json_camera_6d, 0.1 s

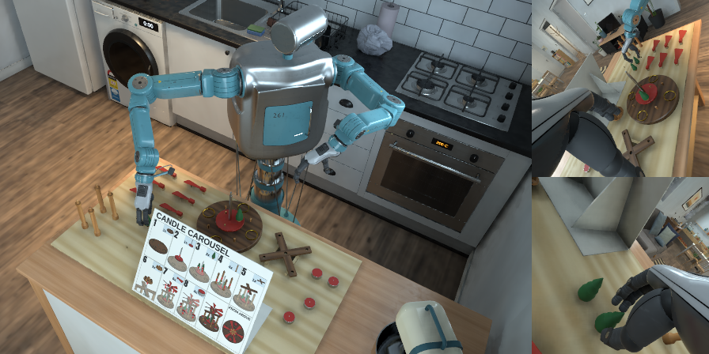R -428 143 1664, -8 71 70, -13 69 -71, 35, tips 15 22 125, 24 72 126, 7 72 126. L 156 -9 1563, -8 70 71, 93 -21 31, 96, tips 15 12 123, 21 -106 124, 4 -106 125. Base. Camera 2264, 8 -71 -70
{"right": {"position": [-0.428, 0.143, 1.664], "rotation": [0.988, 0.152, -0.039, -0.135, 0.692, -0.709], "gripper": 0.035, "thumb": [0.015, 0.022, 0.125], "index": [0.024, 0.072, 0.126], "middle": [0.007, 0.072, 0.126]}, "left": {"position": [0.156, -0.009, 1.563], "rotation": [-0.360, -0.681, 0.637, 0.930, -0.205, 0.306], "gripper": 0.096, "thumb": [0.015, 0.012, 0.123], "index": [0.021, -0.106, 0.124], "middle": [0.004, -0.106, 0.125]}, "base": [0.000, 0.000, 0.000]}

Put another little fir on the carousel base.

{"right": {"position": [-0.429, 0.156, 1.677], "rotation": [0.988, 0.151, -0.040, -0.134, 0.690, -0.711], "gripper": 0.035, "thumb": [0.015, 0.022, 0.125], "index": [0.024, 0.072, 0.126], "middle": [0.007, 0.072, 0.126]}, "left": {"position": [0.156, -0.009, 1.563], "rotation": [-0.360, -0.681, 0.637, 0.930, -0.205, 0.306], "gripper": 0.096, "thumb": [0.015, 0.012, 0.123], "index": [0.021, -0.106, 0.124], "middle": [0.004, -0.106, 0.125]}, "base": [0.000, 0.000, 0.000]}
